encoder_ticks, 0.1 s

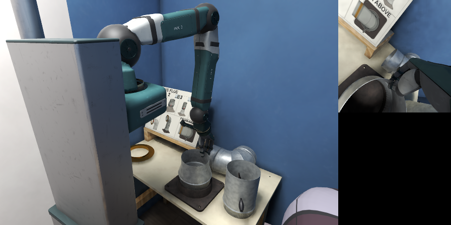R joints 18 71 116 -31 -4, 434 -106 164, -23 3 -97, 94 -24 -23, 0, tips 16 41 122, 21 53 124, 5 53 123. Torso joints 869. Base. Camera -330 -401 707, 78 50 -37, 53 -85 -2
2249,2852,3372,1698,2003,0,16,41,122,21,53,124,5,53,123,869,0,0,2048

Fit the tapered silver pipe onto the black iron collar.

2254,2854,3374,1700,2004,0,20,72,105,20,32,112,5,44,118,869,0,0,2048
